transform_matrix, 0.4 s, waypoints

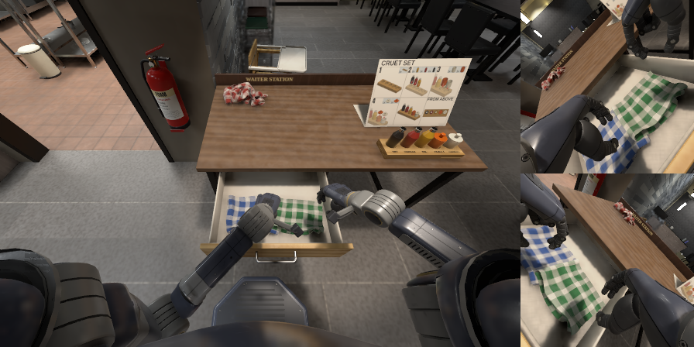R 398 -234 842, 1 1 -100, 94 33 1, 32, tips 15 23 124, 24 70 125, 6 71 125, -10 40 66, -22 39 59. L 379 -42 816, 4 -1 -100, -95 32 -4, 33, tips 15 -23 124, 24 -71 125, 6 -71 125, -10 -40 66, -22 -39 60. Base. Head 0 54. Camera 105 -2 1452, 58 0 -81, 0 -100 0
right matrix: -0.329 0.944 0.010 0.398 0.944 0.329 0.010 -0.234 0.006 0.013 -1.000 0.842; gripper: 0.032; thumb: 0.015 0.023 0.124; index: 0.024 0.070 0.125; middle: 0.006 0.071 0.125; ring: -0.010 0.040 0.066; little: -0.022 0.039 0.059
left matrix: -0.316 -0.948 0.040 0.379 -0.949 0.316 -0.009 -0.042 -0.004 -0.041 -0.999 0.816; gripper: 0.033; thumb: 0.015 -0.023 0.124; index: 0.024 -0.071 0.125; middle: 0.006 -0.071 0.125; ring: -0.010 -0.040 0.066; little: -0.022 -0.039 0.060
base: 0.000 0.000 0.000
head: 0.000 0.949

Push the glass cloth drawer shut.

right matrix: -0.198 0.975 0.098 0.443 0.980 0.196 0.026 -0.290 0.006 0.102 -0.995 0.942; middle: 0.007 0.071 0.125; little: -0.021 0.039 0.059
left matrix: -0.109 -0.951 0.290 0.324 -0.994 0.104 -0.033 0.059 0.001 -0.292 -0.956 0.842; gripper: 0.032; index: 0.023 -0.071 0.125; middle: 0.006 -0.072 0.125; ring: -0.010 -0.041 0.066
